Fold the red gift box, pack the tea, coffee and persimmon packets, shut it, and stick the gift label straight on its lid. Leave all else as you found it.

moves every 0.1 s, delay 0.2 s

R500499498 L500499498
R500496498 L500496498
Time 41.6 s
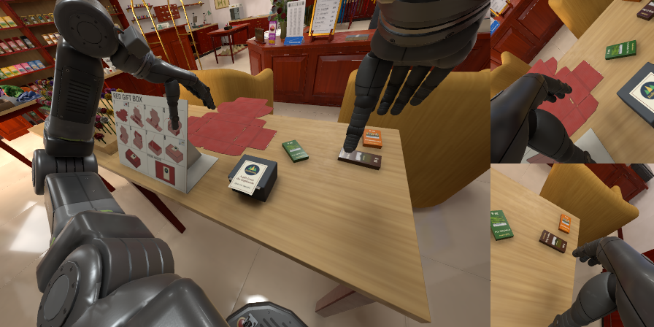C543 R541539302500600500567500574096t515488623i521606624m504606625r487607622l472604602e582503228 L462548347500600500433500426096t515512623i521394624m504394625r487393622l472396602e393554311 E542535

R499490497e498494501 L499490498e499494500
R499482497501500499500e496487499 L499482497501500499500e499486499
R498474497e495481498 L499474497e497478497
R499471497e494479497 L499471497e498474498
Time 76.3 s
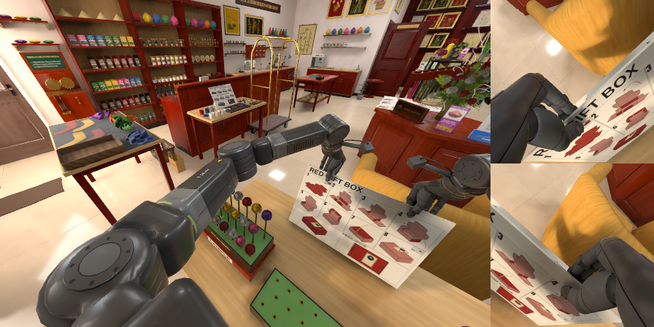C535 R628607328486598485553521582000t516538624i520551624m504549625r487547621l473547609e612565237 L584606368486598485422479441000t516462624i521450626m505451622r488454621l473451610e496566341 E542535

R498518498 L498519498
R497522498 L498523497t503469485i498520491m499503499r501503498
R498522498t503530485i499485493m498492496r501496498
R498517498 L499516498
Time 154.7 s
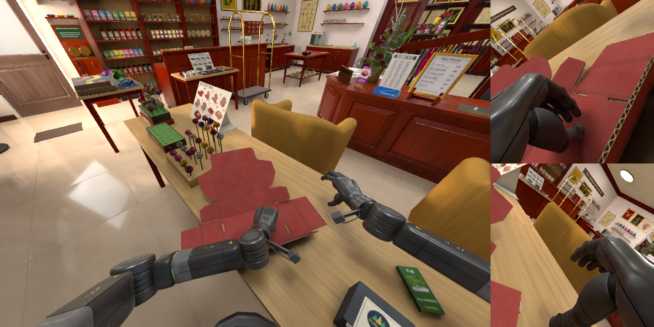C540 R581624352495583556493444582084t515497624i521596625m504596625r487597622l472595607e631588242 L526646332514593535466538414010t515466624i521441625m504440625r488440621l472438610e433622281 E502538

R463511533496492499500t500511500i500487500m500488500r500488500l500489502 L499499501
R464511533496492499500t500511500i500494500m500489500r500489500l500496500 L499498501
R463510532496492499500t500504500i500495500m500495500r500495500l500500499
R465511530496492499500t500503500i500497500m500497500r500497500l500499499e479503539
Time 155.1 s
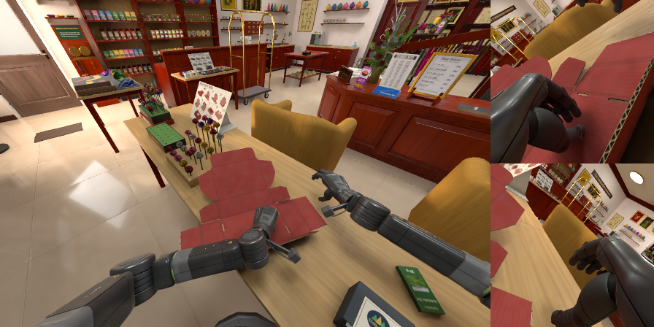C540 R573627359492585553487447584066t515505625i521586625m504587625r487587622l473586610e626592250 L526646332514593535466538414011t516466624i521441625m504440625r488440621l472438610e432622281 E502538

R466514527497492499500t500499500i500499500e478501536
R471517523497493499500t500507500i500497500m500497500e479503529 Lt499502501
R479523513t500501500i500499500m500499500e482509516 L499499499
R489525504t500505500i500497500m500498500e488513505 Lt499500500
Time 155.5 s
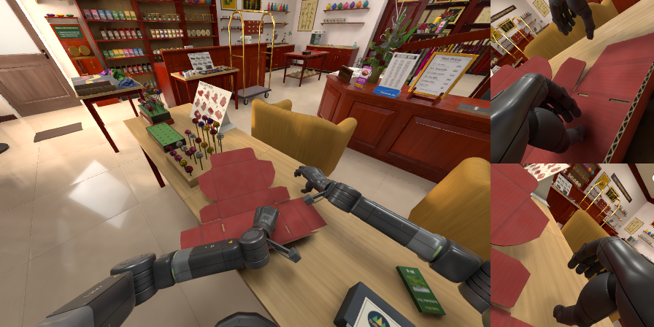C540 R560632371488588547477452584055t515511625i521581625m504581625r488581622l473583609e618594266 L526645332514593535466537414013t515468625i521441625m504440625r488440621l472438610e433622281 E502538

R497520498t500499500i500501500m500501500e494512497
R499513497i500501500
R499507498i500501500m500501500 Lt499500500
R499506498
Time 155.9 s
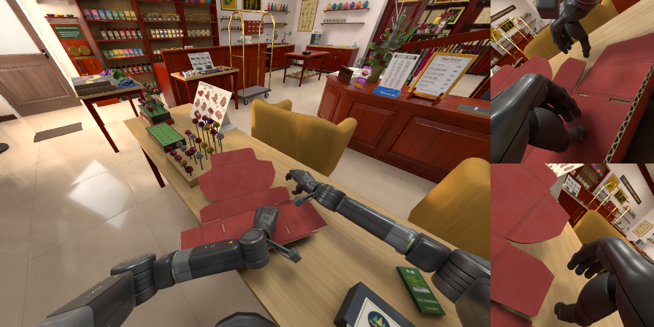C540 R554642375486588545474453584050t515514625i521579625m504579626r488581622l473583609e613599270 L526645331514593535466537414012t515468625i521441625m504440625r488440621l472438610e433622281 E502538

Lt499499500
R500500499
Lt500499500
Lt501499500
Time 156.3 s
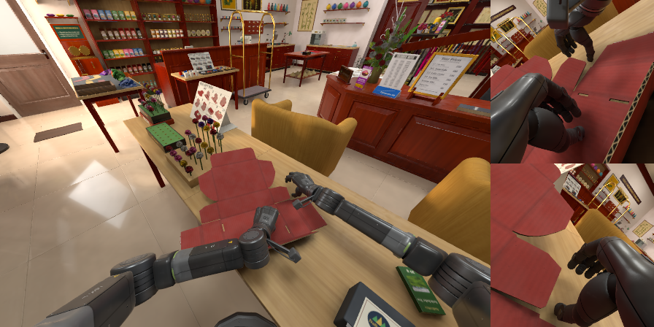C540 R554644374486588545474453584052t515514625i521580625m504580626r488581622l473583609e612600269 L526645332514593535466537414012t514467625i521441625m504440625r488440621l472438610e433622281 E502538

hold
R500499496500499500500
R502499491
R504499488500500500500
R506499489500502500500t500499499
R508499489500503500500
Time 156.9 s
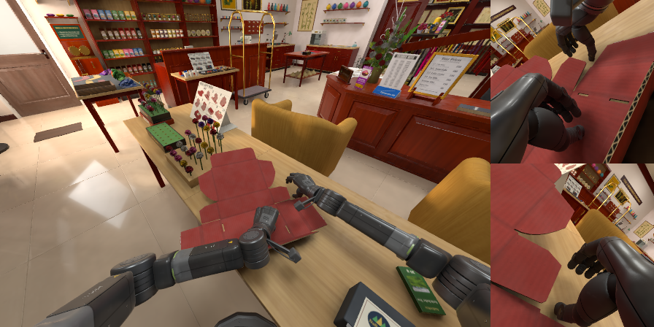C540 R555644372486588545473453584051t515514625i521580625m504580626r488581622l473583609e613600268 L526645331514593535466537414011t515466625i521441625m504440625r488440621l472438610e433622280 E502538

R510499488500504500500
R513499485500505500500t500498500
R515499482500505500500
R515499480500505500500t499497501
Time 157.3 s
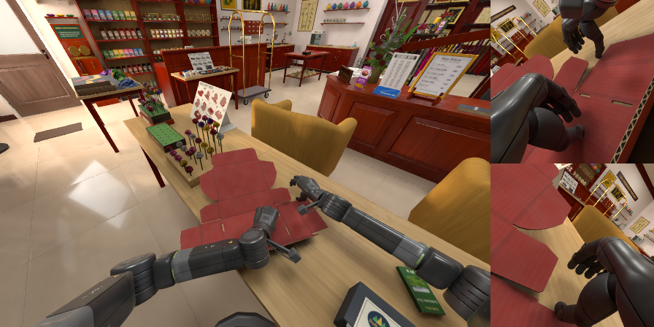C540 R559644368488588545477453585051t515515624i521580625m504580626r488581622l473583609e616601263 L526645331514593535466537414011t515466625i521441625m504440625r488440621l472438610e433622281 E502538

R515500479500506500500
R513500478500506499500
R512500477500506499500
R510499478500506500500
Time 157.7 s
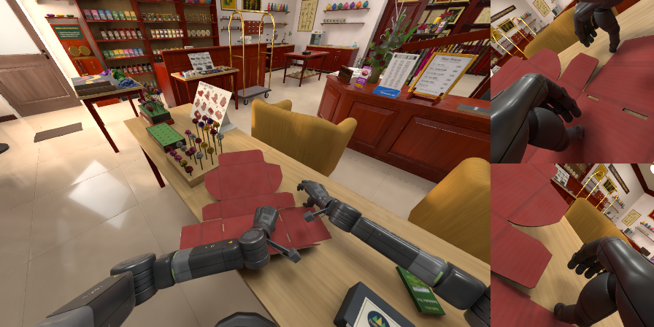C540 R565644360491588546484453587052t515513624i521580625m504580626r488581622l473583609e619602255 L526645332514593535466537414011t515466625i521441625m504440625r488440621l472438610e433622281 E502538

R509499478500506500500
R507499481500505500500
R505500485500504500500
R503500491
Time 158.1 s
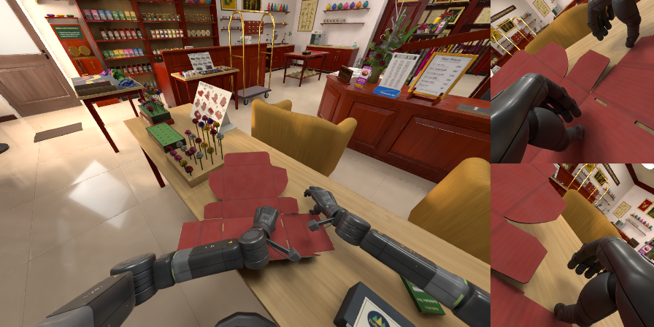C540 R569644352495588547491453588052t515513625i521580625m504580626r488581622l473583609e622602247 L526645332514593535466537414011t515466625i521441625m504440625r488440621l472438610e433622281 E502538

R500500495
R502496500
R506490505
R513482507t500499500
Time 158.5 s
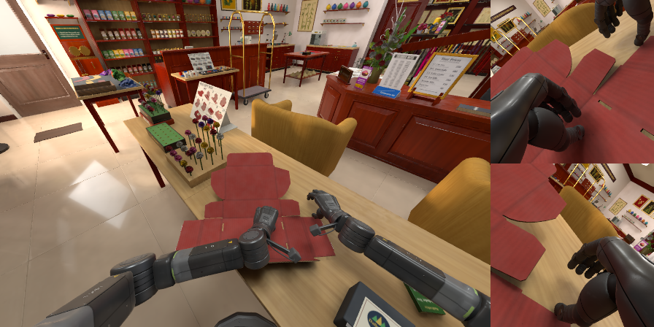C540 R571644348496588547493453588052t515513625i521580625m504580626r488581622l473583609e623602243 L526645332514593535466537414011t515466625i521441625m504440625r488440621l472438610e433622281 E502538

R519477506t500501500
R524474502
R528472498
R524477496
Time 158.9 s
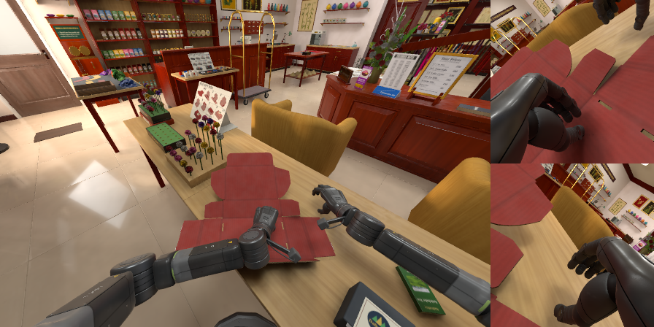C540 R577638351496588547493453588053t514512625i521580625m504580626r488581622l473583609e626597244 L526645332514593535466537414011t515466625i521441625m504440625r488440621l472438610e433622281 E502538

R513487497
hold
hold
hold
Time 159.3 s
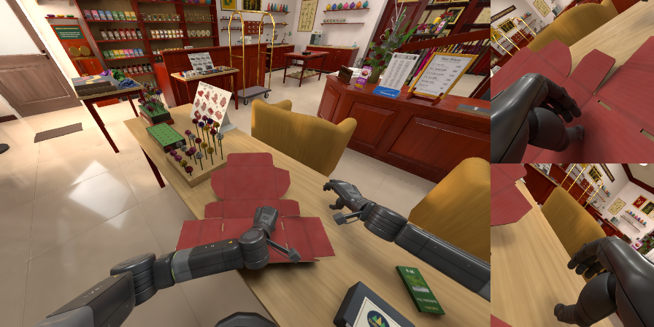C540 R584631350496588547493453588053t515513625i521580625m504580626r488581622l473583609e631588241 L526645332514593535466537414011t515466625i521441625m504440625r488440621l472438610e433622281 E502538

R499482500t500505500i500494500m500494500r500494500l500494500e504488502 L499488502500492500500t500505499i500495500m500495500r500495500l500495500e512499504
R499465500t500511500i500489500m500488500r500489500l500489500e507479503 L500476504500484500500t500509499i500490500m500491500r500491500l501492500e526499505
R500453500t501505500i500498500m500499500r500494500l500495500 L502466506500479499500l500492500e537499506
R499458499t501515497i500493499m500496499r500494500l500495500 L502465505500481500500t500505500i500495500l500495500e536497507
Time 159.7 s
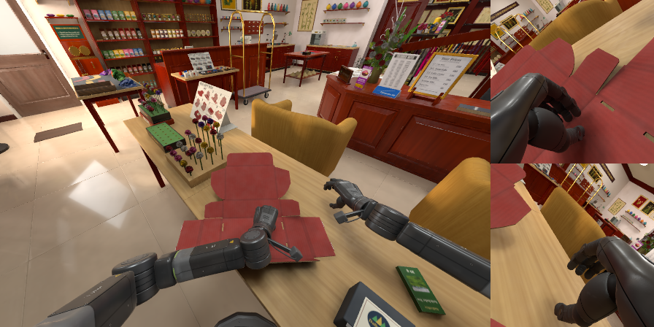C540 R584627350496588547493453588047t515515625i521577625m504577626r487578622l473579609e632586241 L526643332511593535471537412015t515468624i521438625m504438625r488437621l472436610e434622281 E502538

R499471499t500502500i500496500m500497500 L500460502500494500500e517491512
Rt500503500i500496500l500497500 L498456497500509501500
Rt500503500i500498500m500499500 L496454495500519500500
Rt501518495i500492498m500496498 L497459494500520500500
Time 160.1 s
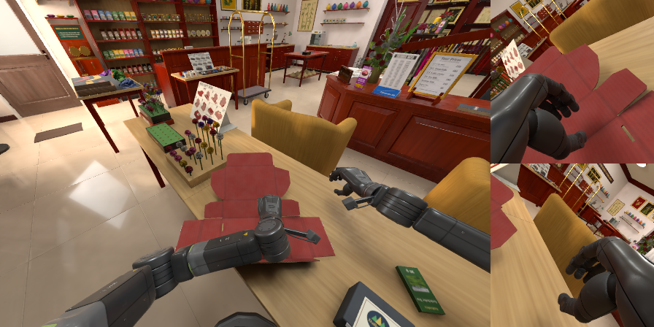C540 R584614350496588546493453588030t515525624i521569625m504571625r488570622l473572609e634578242 L526629334506593537486537408029t515475624i521431625m504431625r488431621l473429610e445621284 E502538

R499499500t500503500i500498500m500498500 L498472496501514500500
Rt500494501i500502500m500499500
Ri500504501m500501501
hold
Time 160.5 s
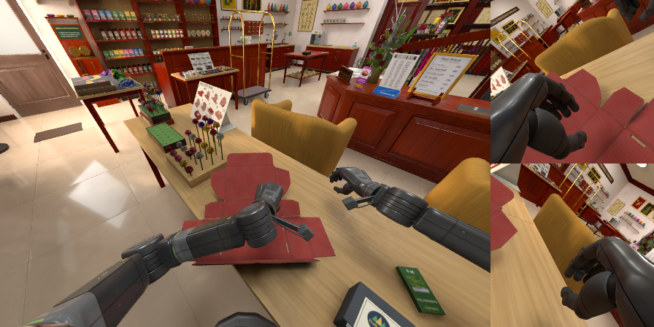C540 R584613350496588547493453588018t515534623i521565625m504568625r488570622l473572609e634578242 L526615332514593535466538414029t515475624i521431625m504431625r488431621l473429610e439615290 E502538

hold
hold
hold
R498498500 L499500500
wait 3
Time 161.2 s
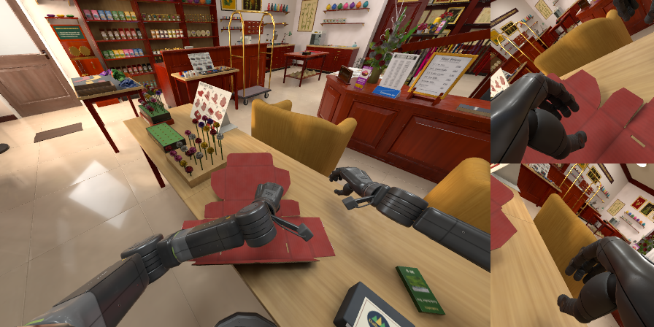C540 R584613350496588547493453588029t515525624i521568625m504569625r488570622l473572609e634578242 L526616332514593535466538414029t515475624i521431625m504431625r488431621l473429610e439615290 E502538

hold
B491501502
B476504504
B461506507
B451508508
B448508508
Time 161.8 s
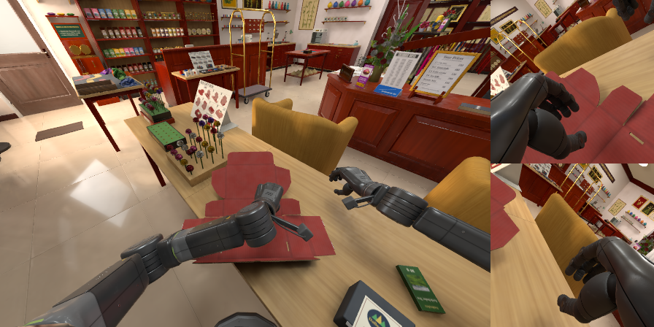C540 R584614349496589546493454589029t515525624i521568625m504569625r488570622l473572609e633578239 L526616331513593535466537414029t515475624i521431625m504431625r488431621l473429610e438615287 E502538

B452507507
L500501504499500500500 B465505506
B481503504
hold
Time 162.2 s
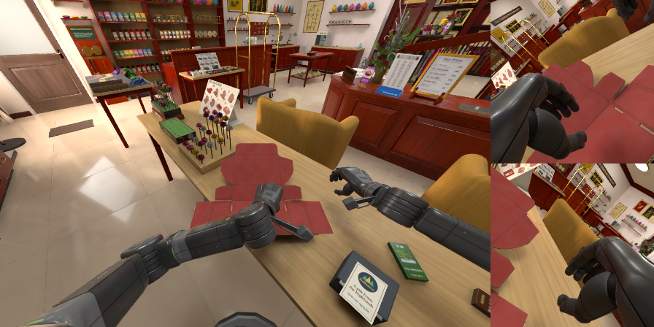C539 R584612350496588547493453588029t515525624i521568625m504569625r488570622l473572609e635578244 L526615332514592536466538414029t515475624i521431625m504431625r488431621l473429610e439615291 E502538

hold
hold
R499497497
hold
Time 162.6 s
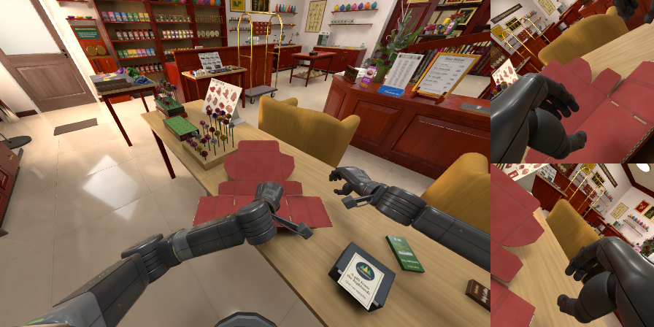C540 R584614350496588546493453588029t515525624i521568625m504569625r488570622l473572609e634579242 L526616333514593535466537414029t515475624i521431625m504431625r488431621l473429610e439615290 E502538

hold
hold
hold
R482503489499498504500 L484506491498498492500
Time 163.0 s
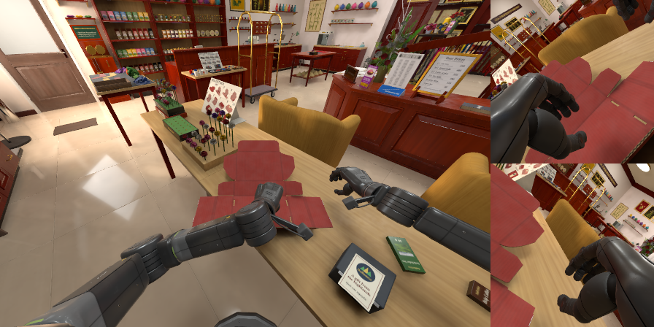C540 R584613350496588547493453588029t515525624i521568625m504569625r488570622l473572609e634578242 L526616332514593535466537414029t515475624i521431625m504431625r488431621l473429610e439615290 E502538

R464506478498496507500 L469511481497497484500
R452508470497495509500 L458515474496496480500
R451508470497495509500 L458515474496495480500
R453509471496494510500 L463519479496495482500e450511453
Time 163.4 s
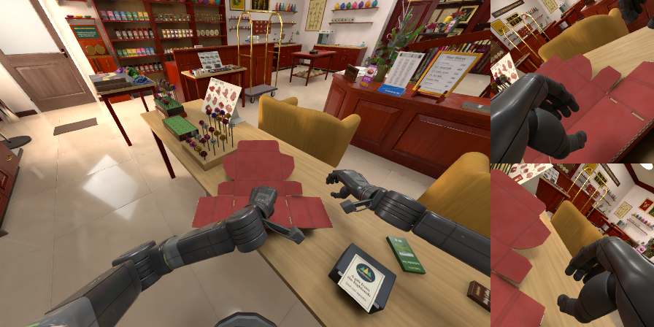C540 R578615346491589545493454589029t515525624i521568625m504569625r488570622l473572609e633579241 L521618328522592533471538412029t515475624i521431625m504431625r488431621l473429610e431619284 E502538

R454510471496494510500 L470523485497496484500
R454510472496495510500 L481526496498498490500
R453511472497495510500 L492528505
R453510472497495509500 L498528511
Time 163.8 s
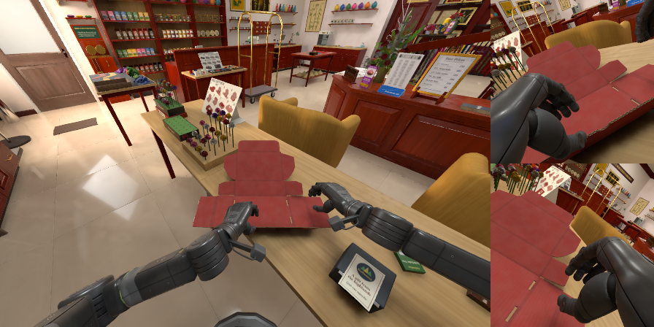C540 R559618335476588540492457590029t515525624i521568625m504569625r488570622l473572609e632585241 L508625321542585531486539409029t515475624i521431625m504431625r488431621l473429610e412624266 E502538

R455511473497494509500e486526503 L499527512
R460514479497495508500e486525502 L499518508
R469519487497496507500
R482523498
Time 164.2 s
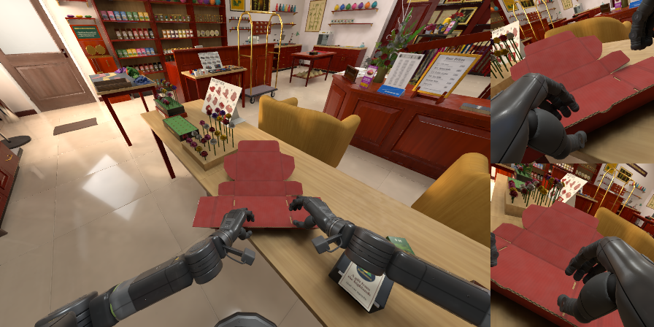C540 R540622323462586535492459591029t515525624i521568625m504569625r488570622l473572609e627596242 L506636323545584530488539409029t515475624i521431625m504431625r488431621l473429610e408625260 E502538

R493526506
R499527510
R500525510
R500516507
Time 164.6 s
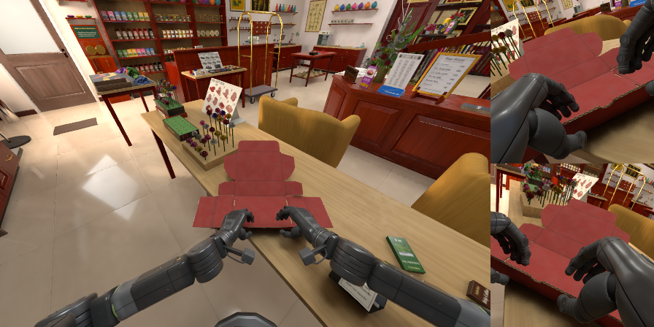C540 R532631321456584531491461592029t515525624i521568625m504569625r488570622l473572609e623604242 L506638324545584530488539409029t515475624i521431625m504431625r488431621l473429610e408625260 E502538

hold
R500501501
hold
hold
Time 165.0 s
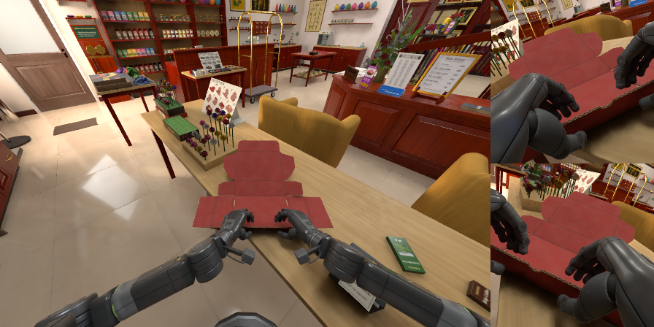C540 R532638324456584531491461592029t515525624i521568625m504569625r488570622l473572609e620607241 L506638324545584530488539409029t515475624i521431625m504431625r488431621l473429610e408625260 E502538

R499499500
hold
L500500500
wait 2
Rt500504500i500496500m500495500r500494500l500495500 L500499501t500495500i500504500m500505500r500504500l500505500
hold
Rt500504500i500496500m500495500r500494500l500495500 Li500504500m500505500r500504500l500505500
Rt500503500i500496500m500495500r500494500l500495500 Lt500496500i500504500m500505500r500504500l500506500
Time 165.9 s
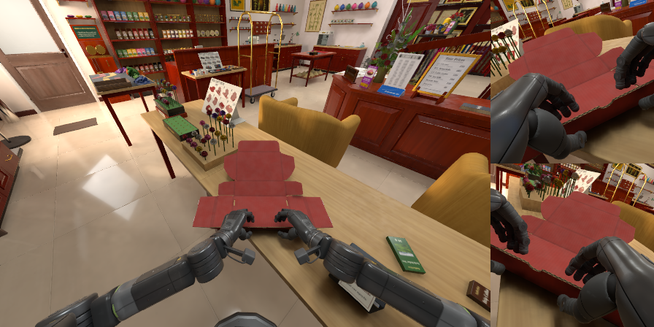C540 R532638324456584531491461592027t515525624i521568625m504568625r487569622l472571609e620607241 L506638324545584530488539409027t515474624i521432625m504432625r488432621l472430610e409625260 E502538

Rt500503500i500496500m500495500r500494500l500495500 Li500504500m500505500r500504500l500506500
Rt500503500i500496500m500495500r500494500l500495500 Lt500497500i500504500m500505500r500504500l500506500
Rt499503500i500496500m500495500r500494500l500495500 Lt500497500i500504500m500505500r500504500l500506499
Rt499504500i500496500m500495500r500494500l500495500 Lt500496500i500504500m500505500r500504500l500506500
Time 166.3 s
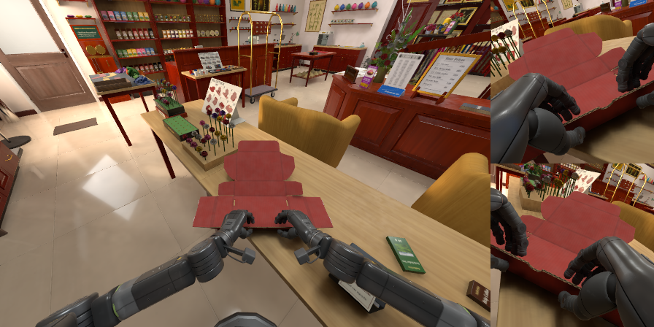C540 R532638324456584531491461592016t516530624i521562625m504561625r487560622l472563609e620607241 L506638324545584530488539409015t515468624i521437625m504439625r488437621l472438610e409625260 E502538

Rt500504500i500495500m500494500r500494500l500495500 Lt500496500i500504500m500505500r500504500l500506500
Rt500504500i500495500m500494500l500495500 Lt500496500i500505500m500505500r500505500
Rt500504500i500495500l500496500 Lt500496500i500505500m500504500r500505500
Rt500504500i500495500 Lt500496500i500505500r500505500
